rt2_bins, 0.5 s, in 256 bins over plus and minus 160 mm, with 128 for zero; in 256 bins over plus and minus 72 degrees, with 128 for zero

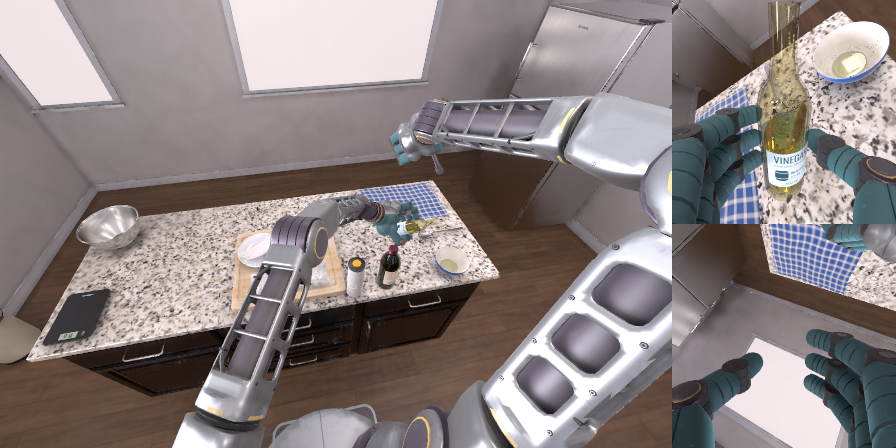R 845 -469 1492, 74 -35 -58, 8 89 -44, 60, tips 0 -45 232, 37 43 234, 0 43 234, -37 43 234. L 825 -506 1068, 15 -76 -63, -84 24 -49, 60, tips 0 44 232, 37 -42 234, 0 -44 235, -37 -43 235. Camera 59 -21 1972, 68 -13 -72, -19 -98 0

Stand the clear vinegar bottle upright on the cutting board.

0 128 127 128 128 128 128 179 128 128 128 128 128 128 128 128 128 128 128 128 165 213 140 113 138 142 199 128 126 128 128 128 128 128 131 127 128 128 128
